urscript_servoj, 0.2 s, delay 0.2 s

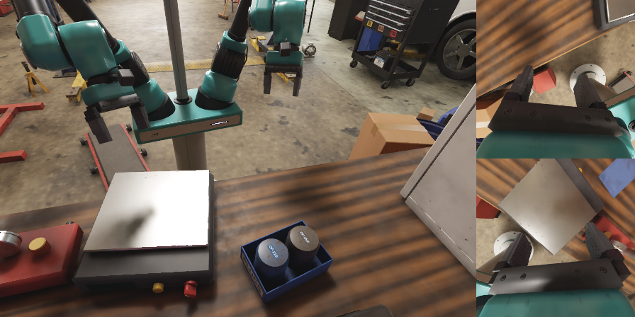R joints 3 11 117 160 -23 -34, 550 -224 1089, 51 14 -85, 60 -77 23, 94. L joints -17 7 128 -28 27 172, 507 201 1100, 40 -21 -89, -67 -74 -12, 72. Camera 1082 -161 1431, -69 29 -66, 36 93 3
servoj([0.0520, 0.1885, 2.0361, 2.7951, -0.3933, -0.5857]) # right
rq_move(0) # right
servoj([-0.2935, 0.1140, 2.2319, -0.4928, 0.4728, 3.0024]) # left
rq_move(61) # left

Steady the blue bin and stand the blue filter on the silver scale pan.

servoj([-0.0417, 0.3167, 1.9462, 2.4084, -0.1823, -0.1791]) # right
servoj([-0.2422, 0.2135, 2.1732, -0.3434, 0.2879, 2.9302]) # left
rq_move(218) # left
